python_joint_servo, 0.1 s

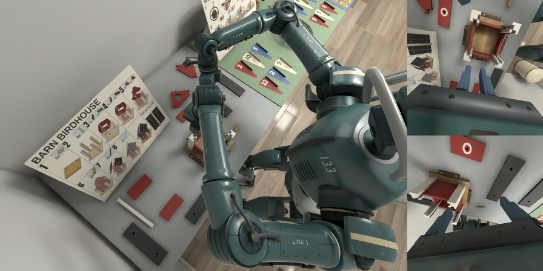R joints 101 48 -102 93 -63 88 42, 444 -204 153, -26 23 -94, -2 -97 -23, 108. L joints 111 11 -101 85 -69 86 -42, 450 -12 211, 0 0 -100, -91 41 0, 20. Torso joints 404. Base. Camera 443 249 819, -1 -38 -92, -97 -21 10
right.servo_j([1.759, 0.836, -1.773, 1.621, -1.096, 1.534, 0.741])
right.gripper.move(0.108)
left.servo_j([1.934, 0.184, -1.755, 1.486, -1.203, 1.494, -0.737])
left.gripper.move(0.020)
torso.move(0.404)
base.move(0.000, 0.000, 0.000)

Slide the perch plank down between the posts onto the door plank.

right.servo_j([1.756, 0.775, -1.803, 1.576, -1.178, 1.482, 0.871])
